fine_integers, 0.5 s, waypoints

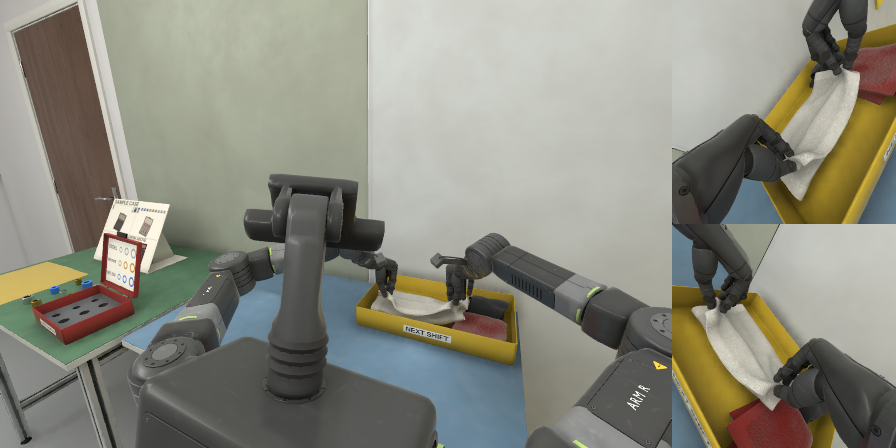R 674 -101 95, 12 6 -99, 88 45 14, 2, tips 13 35 125, 22 50 126, 4 53 126, -13 49 122, -28 51 109. L 673 83 77, 12 -6 -99, -87 47 -14, 4, tips 16 -34 126, 22 -52 126, 4 -53 126, -13 -48 122, -28 -51 110. Base. Camera -133 -176 523, 85 45 -27, 46 -89 -3
67354,-10113,9492,16004,26125,1848,216,1328,3455,12547,2177,5049,12573,410,5293,12563,-1299,4873,12202,-2779,5064,10947,67319,8313,7668,-15727,26291,-1815,386,1622,-3351,12639,2165,-5176,12604,404,-5298,12592,-1256,-4846,12165,-2792,-5075,10982,0,0,0

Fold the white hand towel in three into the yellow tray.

66756,-10091,9412,16086,26233,1627,4408,1501,1740,12455,2083,7678,12625,409,7555,12548,-1235,7688,12141,-2727,7928,10959,66761,8305,7620,-15772,26370,-1653,4462,1521,-1739,12406,2083,-7638,12543,403,-7606,12535,-1307,-7685,12164,-2733,-7751,10958,3,0,-3
